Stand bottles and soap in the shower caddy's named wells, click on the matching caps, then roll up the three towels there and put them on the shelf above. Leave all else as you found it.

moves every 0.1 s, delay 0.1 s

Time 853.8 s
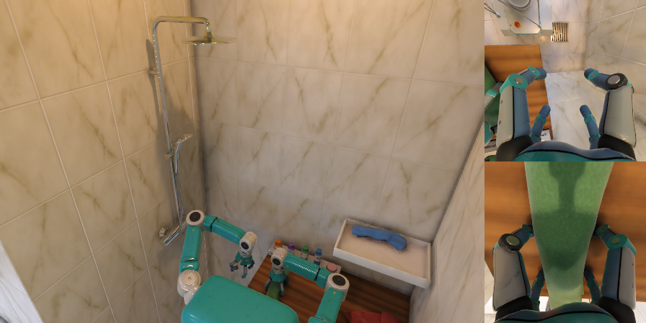C530 R550836513500600500534500406095t500445623i551500623m500553623r449500623e607785470 L501810519482598510405485472077t500545623i545500623m500455623r455500623e446754545

Rt500507500i488500500m500488500r512500500
Rt500508500i489500500m500488500r510500500
Rt500508500i495500500m500495500r505500500
Rt500508500i495500500m500495500r504500500
Rm500496500
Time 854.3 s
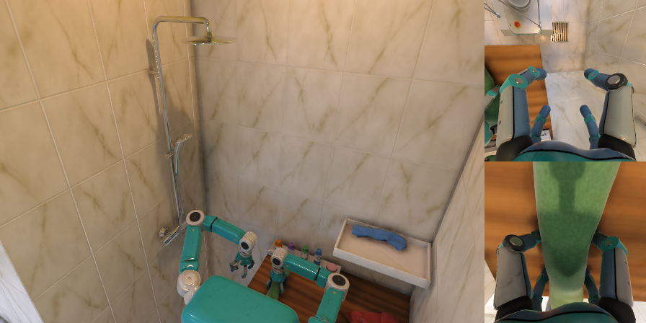C530 R550836513500600500534500406071t500456623i540500623m500541623r461500623e607785470 L501810519482598510405485472077t500545623i545500623m500455623r455500623e446754545

Rt500502500i493500499m500493499r507500499
Rt500506499i487500497m500487498r513500497
Rt500509498i483500496m500484497r517500496
Rt500510498i486500497m500486497r515500496
Rt500506499i492500499m500492499r508500499
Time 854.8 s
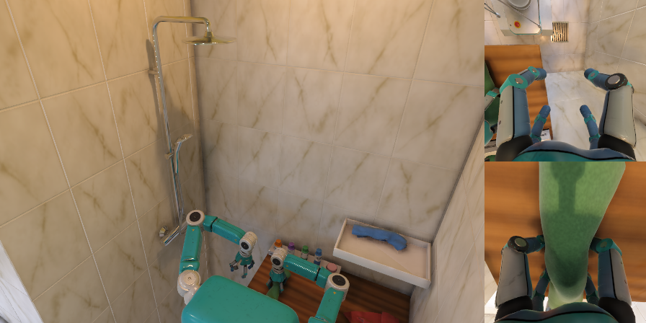C530 R550836513500600500534500406047t500466622i525500620m500527621r476500620e607785470 L501810519482598510405485472077t500545623i545500623m500455623r455500623e446754545

Rt500503500m500496500
Rt500501501i500500502m500498501r501500502
Rt500500501m500499500
Ri501500501m500499500r500500501
hold
Rm500499500
hold
Ri501500500
Ri501500501m500499500r499500500
Rt500500501
hold
hold
Rr501500500
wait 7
R500495499
R500490499
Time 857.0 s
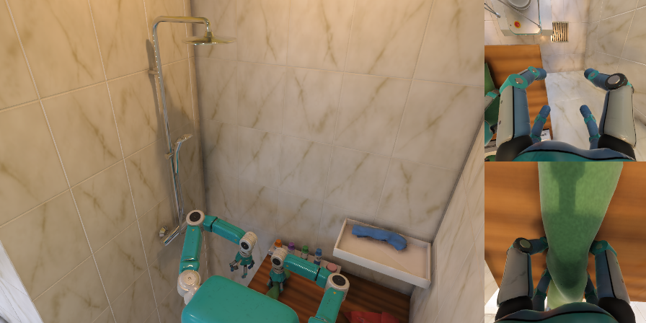C530 R550836513500600500534500406046t500467624i525500623m500527623r475500622e607785470 L501810519482598510405485472077t500545623i545500623m500455623r455500623e446754545

R500483499
R500478499
R501476498e499491501
R502476497500501500500
R503477494501503499500m500499500
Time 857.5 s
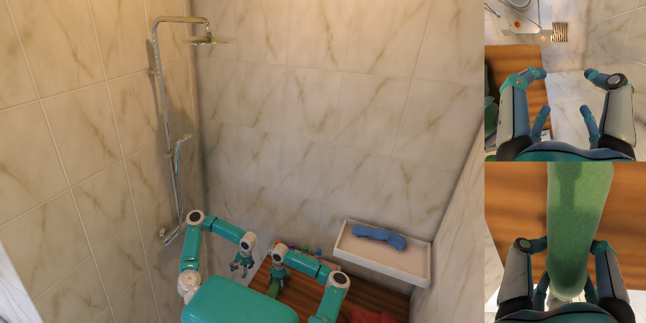C530 R550826512500600500534500406046t500467624i525500623m500527623r475500623e608780470 L501810519482598510405485472077t500545623i545500623m500455623r455500623e446753545

R504478493501505499500
R505478491501505499500
R506479491501505500500
R507479490501505499500e509482493
R507479490501506499500e509477492
